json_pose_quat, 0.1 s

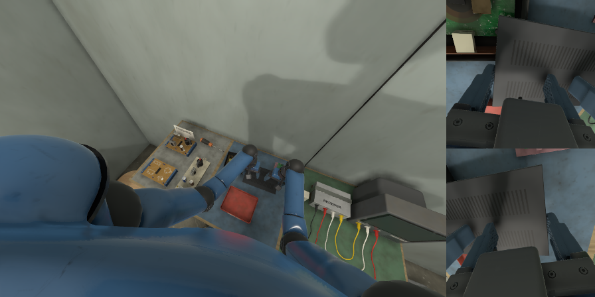R 501 -153 872, 2 20 -98, -9 -98 -20, 73. L 512 -24 871, -2 -19 -98, -8 -98 19, 73. Base. Camera 98 22 1700, 54 17 -83, 30 -95 0
{"right": {"position": [0.501, -0.153, 0.872], "rotation": [0.099, -0.994, 0.047, -0.007], "gripper": 0.073}, "left": {"position": [0.512, -0.024, 0.871], "rotation": [0.094, 0.995, -0.043, -0.006], "gripper": 0.073}, "base": [0.000, 0.000, 0.000]}

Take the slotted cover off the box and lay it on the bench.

{"right": {"position": [0.480, -0.189, 0.867], "rotation": [0.105, -0.993, 0.059, -0.010], "gripper": 0.072}, "left": {"position": [0.494, -0.066, 0.867], "rotation": [0.104, 0.993, -0.056, -0.009], "gripper": 0.072}}
